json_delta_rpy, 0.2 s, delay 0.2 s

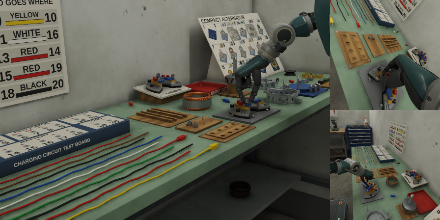R 465 -267 60, -1 0 -100, 82 57 -1, 1, tips 16 36 124, 16 59 125, 6 45 63, -10 43 56, -22 42 51. Base. Camera -178 815 368, 66 -71 -27, -74 -67 -4

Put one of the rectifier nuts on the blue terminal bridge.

{"arm": {"position": {"x": -0.3, "y": -0.2, "z": -0.4}, "rotation": {"roll": -0.3, "pitch": -0.3, "yaw": -16.7}, "grip": 0.00}}
